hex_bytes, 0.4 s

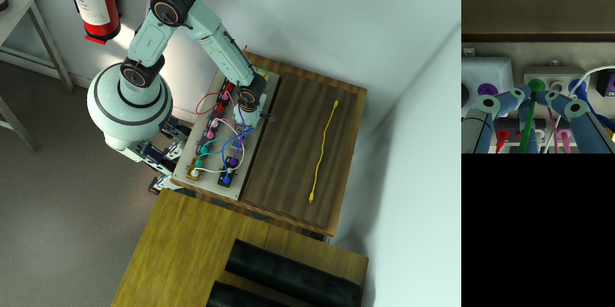R 150 1327 736, 1 100 0, -75 1 -66, 10, tips 0 -19 150, 4 3 147, -9 -11 141. Base. Camera 2196, 7 90 43, 100 -8 0

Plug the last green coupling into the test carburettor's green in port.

800800800800800800FFF8008357E88008008007D68A4859800800800
